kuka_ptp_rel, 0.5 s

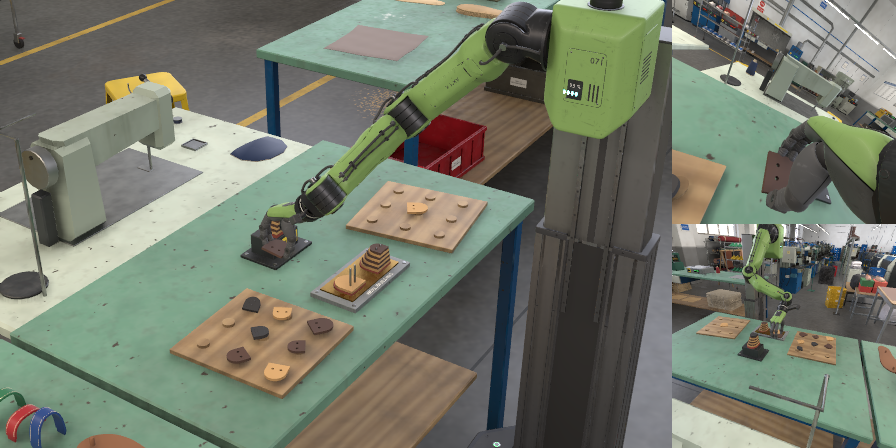R joints -10 46 79 -79 110, 309 -614 101, 3 -18 -98, -25 -95 17, 49, tips 15 13 124, 24 76 125, 6 79 125, -10 43 55. Torso joints 923. Base. Camera 1919 546 1283, -74 -46 -49, -52 85 -1

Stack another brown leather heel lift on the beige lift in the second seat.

PTP_REL {A1 -18.39, A2 8.38, A3 11.93, A4 21.21, A5 -12.16}
GRIP(34.9)
